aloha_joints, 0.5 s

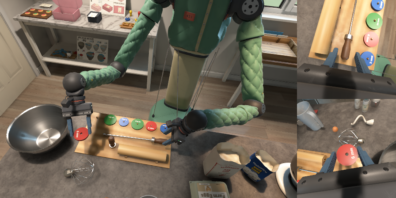R joints 33 19 -6 96 -140 83 -19, 936 -284 178, 60 38 -71, 53 -85 0, 61. L joints 33 26 -38 105 -122 86 -29, 756 50 66, 12 -49 -87, -97 -25 0, 50. Torso joints 838. Camera 1187 84 824, -63 -20 -75, -37 93 5
[0.583, 0.462, -0.661, 1.829, -2.127, 1.509, -0.503, 0.45, 0.571, 0.334, -0.105, 1.668, -2.437, 1.446, -0.327, 0.55, 0.838]

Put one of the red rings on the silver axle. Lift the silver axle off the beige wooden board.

[0.560, 0.455, -0.684, 1.791, -2.149, 1.458, -0.530, 0.45, 0.571, 0.334, -0.105, 1.668, -2.437, 1.446, -0.327, 0.46, 0.838]
